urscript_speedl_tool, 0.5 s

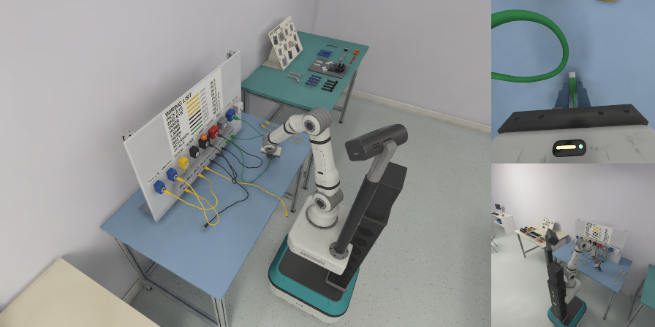R 160 1235 1248, 16 88 44, 94 0 -35, 14. Base. Camera 1254, 0 72 69, 100 0 0

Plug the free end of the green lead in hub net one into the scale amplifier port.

speedl(in_tool([0.092, -0.004, -0.177, 0.25, 0.00, -0.48]), a=5)
rq_move(255)
set_base([0.000, 0.000, 0.000])
